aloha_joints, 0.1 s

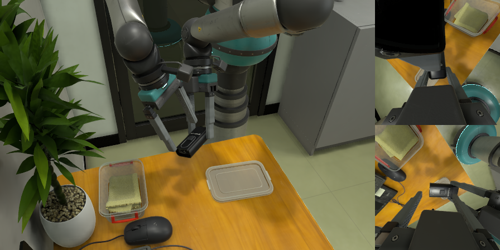R joints 108 -7 -110 62 -42 70 -47, 386 182 927, -22 32 -92, -95 -28 14, 80. L joints 124 34 -127 139 80 -86 107, 327 183 887, 32 41 -85, 20 -91 -37, 43. Torso joints 149. Camera 750 585 1440, -51 -54 -67, -73 68 0
[2.156, 0.589, -2.221, 2.419, 1.403, -1.498, 1.861, 0.54, 1.885, -0.119, -1.917, 1.083, -0.736, 1.224, -0.820, 1.00, 0.149]

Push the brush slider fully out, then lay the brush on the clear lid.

[2.156, 0.590, -2.221, 2.420, 1.403, -1.498, 1.862, 0.41, 1.879, -0.123, -1.918, 1.074, -0.738, 1.226, -0.824, 1.00, 0.149]
